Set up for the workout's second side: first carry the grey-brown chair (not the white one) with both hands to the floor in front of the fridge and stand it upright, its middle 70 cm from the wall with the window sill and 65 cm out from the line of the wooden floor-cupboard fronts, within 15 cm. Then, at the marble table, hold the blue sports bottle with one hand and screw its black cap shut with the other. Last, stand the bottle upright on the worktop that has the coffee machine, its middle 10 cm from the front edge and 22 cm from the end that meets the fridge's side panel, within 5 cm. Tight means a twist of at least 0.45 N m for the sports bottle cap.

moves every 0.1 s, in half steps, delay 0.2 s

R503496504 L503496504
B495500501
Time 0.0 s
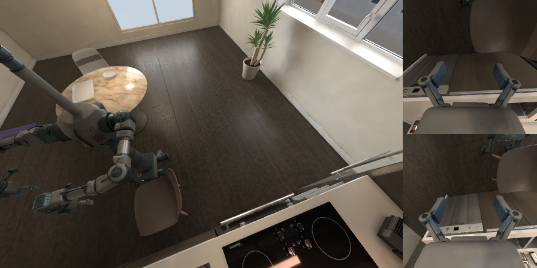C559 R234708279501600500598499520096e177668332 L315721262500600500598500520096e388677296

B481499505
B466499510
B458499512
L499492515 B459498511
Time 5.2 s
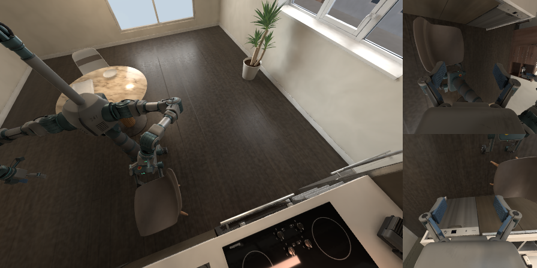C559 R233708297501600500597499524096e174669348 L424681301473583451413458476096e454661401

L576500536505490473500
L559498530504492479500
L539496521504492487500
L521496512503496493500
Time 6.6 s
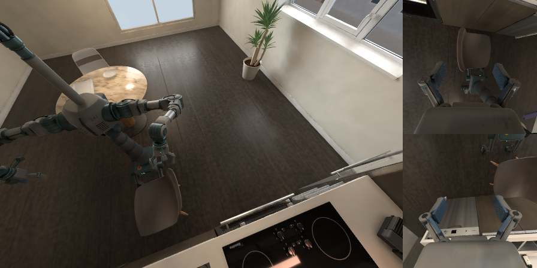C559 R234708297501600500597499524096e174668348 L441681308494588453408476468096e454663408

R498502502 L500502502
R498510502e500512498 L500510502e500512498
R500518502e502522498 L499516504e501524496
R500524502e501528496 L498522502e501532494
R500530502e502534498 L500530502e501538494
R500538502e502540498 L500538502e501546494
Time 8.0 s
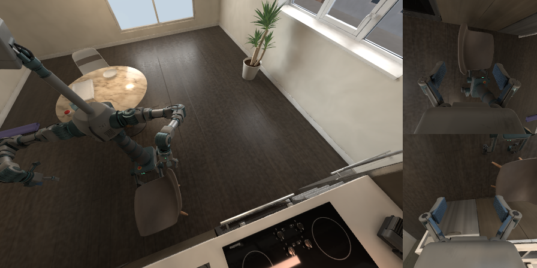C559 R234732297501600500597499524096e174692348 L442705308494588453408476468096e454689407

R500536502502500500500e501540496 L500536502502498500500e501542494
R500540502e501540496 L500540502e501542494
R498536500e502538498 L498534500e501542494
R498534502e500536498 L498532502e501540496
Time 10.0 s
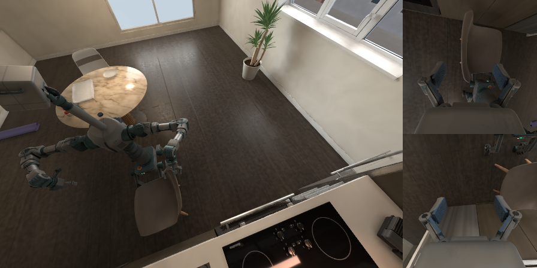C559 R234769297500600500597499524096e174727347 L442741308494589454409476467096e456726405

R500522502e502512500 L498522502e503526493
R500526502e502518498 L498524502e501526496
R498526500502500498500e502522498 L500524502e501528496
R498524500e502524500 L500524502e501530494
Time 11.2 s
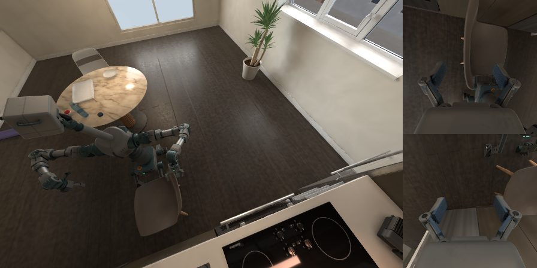C559 R233789297500600501597500524096e174741349 L442762308494589454409476467096e456747406

R498528502500500498500e505522507 L499526504e501538494
R498520502e505514505 L499520504500502498500e501530494
R498512502e505502503 L498510502e500516498
R498506502498500500500e504492501 L499502504498500500500e500504500
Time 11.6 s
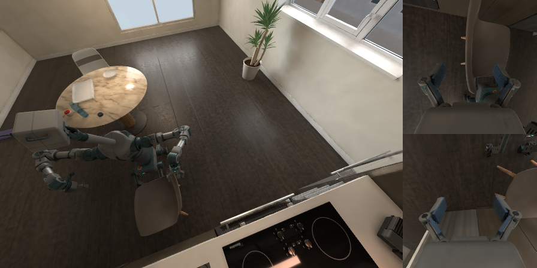C559 R234797297501600501597499524096e175745352 L442770308494589454408477467096e456754406

Le500502500
hold
hold
R498500502
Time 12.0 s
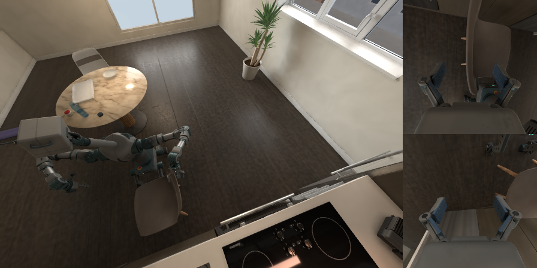C559 R234798297500600500597500524096e176743353 L442770308494588453408477467096e456754407

hold
hold
R503502495499500496500
R509508484497498493500
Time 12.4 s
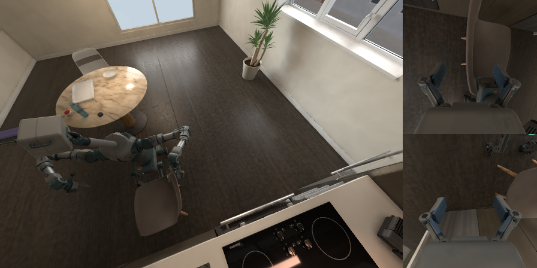C559 R234798297501600500597500524096e176743353 L442770309494588453408477467096e456754407

R517516470496496489500
R524524455495496485500
R533534439492494479500
R541546427489494474500
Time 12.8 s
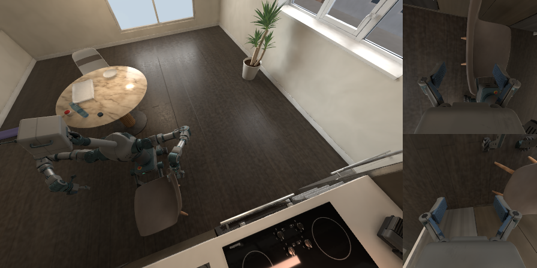C559 R238803288511599497596490527096e176746348 L442770309494588453408477467096e456754407

R549558417488494470500
R556570410486494468500
R560586407482494469500
R564604408480494469500
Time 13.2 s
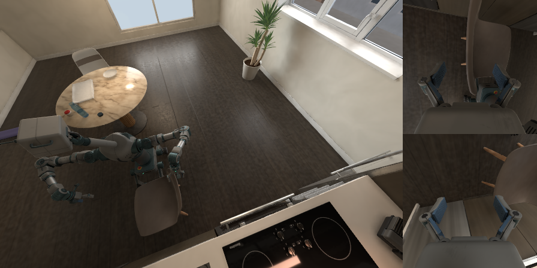C559 R249817269533594490590472534096e177757335 L442770308494588453408477467096e456754407

R567620414478496470500
R571636425476498472500
R575640435469496475500
R578620440457492478500e548596462
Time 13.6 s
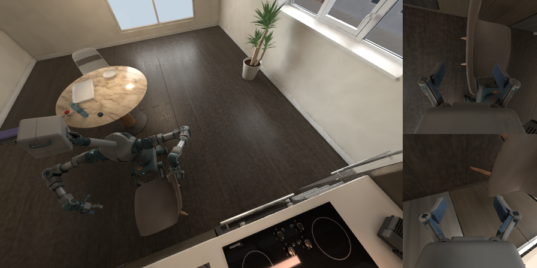C559 R262842252550584480582461541096e183777321 L442770308494588453408477467096e456754407

R581592446448486481500e549580466
R586572457440484485500e552572466
R588562471439482487500e557568469
R584552482433478490500
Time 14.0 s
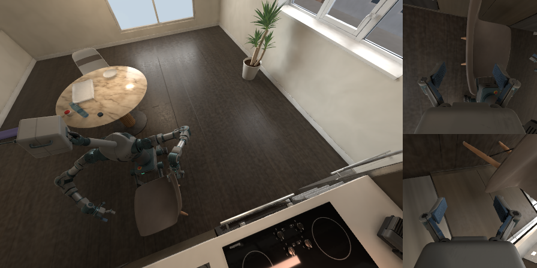C559 R282867239566562457570471566096e194795313 L442770308494588453408477467096e456754407

R567542489423472500500
R545532491411466513500 L498498502
R528516495400462521500e542540488
R521502504396458522500e538526485
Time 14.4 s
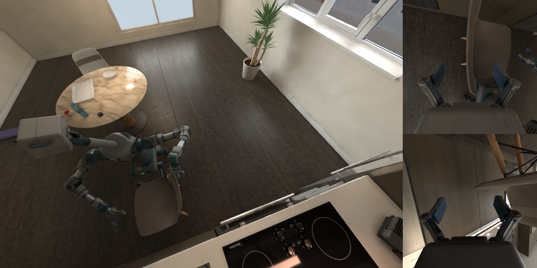C559 R295875236575539446554512583096e205807308 L442770308494588453408477467096e456754407

R521492516398456521500e536522485
R521494535406456518500e534518487
R519498545415458514500e532516486
R516500552427460510500e530514488
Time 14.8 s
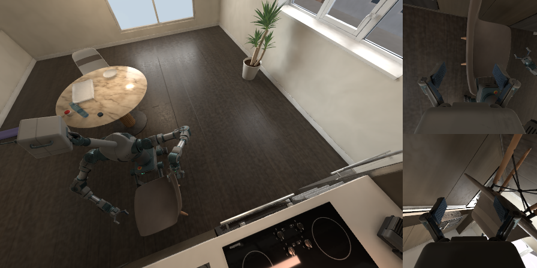C559 R299876240588514454520577561096e212812305 L442770309494588453408477467096e456754407

R512502555436462506500e526512489
R506502552446466504500e525510491
R503506546458472502500e523510492
R501504536469478500500
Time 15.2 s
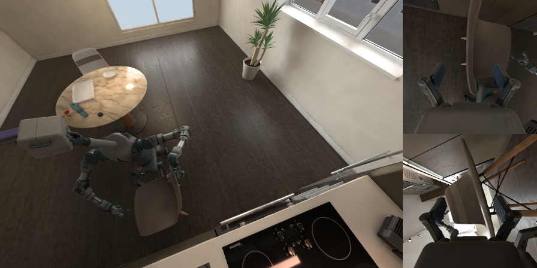C559 R303877252597503478501598518096e217814304 L442770309494588453408476467096e456754407

R499502527480484500500
R499498516487490498500
hold
hold
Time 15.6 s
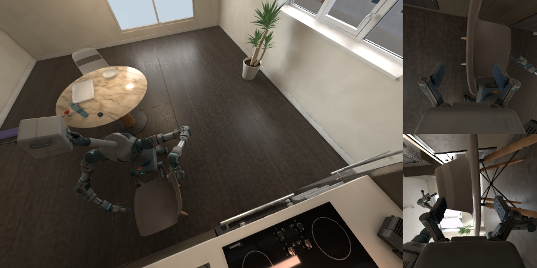C559 R303878258599500490500600501096e219815303 L442770309494588453408477467096e456754407

R498498500500500500500
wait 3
R500496502
R498494502
hold
hold
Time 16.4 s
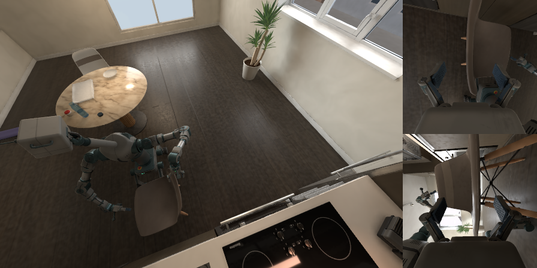C559 R303878258600500490500600500096e219815303 L442770309494588453408476467096e456754407

hold
R524500496 L498518490
R547504491500498500492 L499540476
R563506488 L499558464
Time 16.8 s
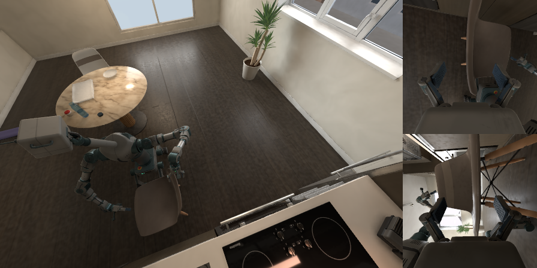C559 R304878257600500490500600500096e221816302 L442772308494588453408477467096e456754407

R567504489498500500472 L501564461498500498474
R568500493 L498562466
R562496494500500502469 L496554470500500500460
R554496496e542506486 L495548474500500500461
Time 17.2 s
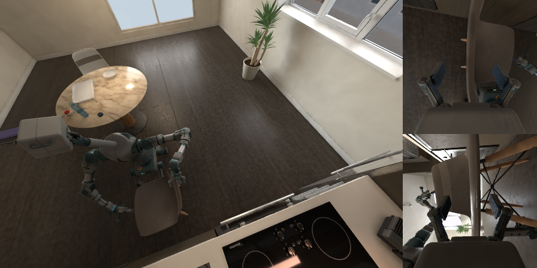C559 R319880255600500491500600499067e231820300 L442786299494588453408477468089e457757402

R546496497e539504489 L496540478
R526496499 L496520489
L496502499
R498496502
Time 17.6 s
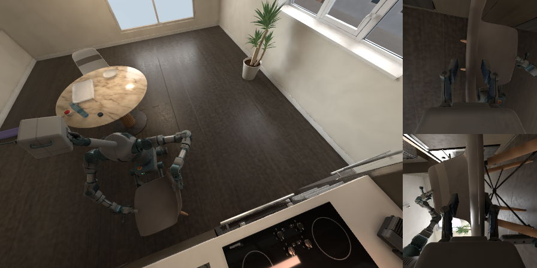C559 R329880254600500492500600500050e238821298 L441795294494588453408476467050e458760398

R498496502500500500460 L498496502500500500460
R498496500500500500460 L498496502500500500460
R498496500500500500460 L498496500500500500460
R498496502500500498470 L500496502500498498474
